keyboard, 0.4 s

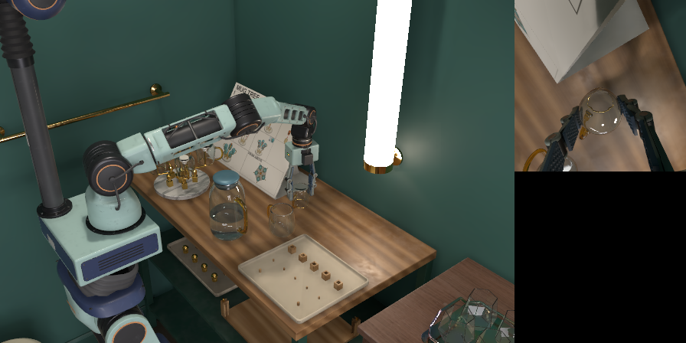R 128 1044 1647, 0 100 0, 92 0 38, 65. Base. Camera 1894, -1 51 86, 100 2 0

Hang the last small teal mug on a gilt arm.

> r14 x8
